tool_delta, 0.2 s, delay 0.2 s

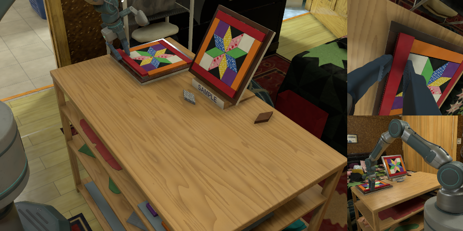R -197 794 1484, 24 96 17, 80 -30 53, 28. Base. Camera 840, 1 61 79, 100 -2 0

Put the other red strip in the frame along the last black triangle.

R499503506500500500496 B500500500
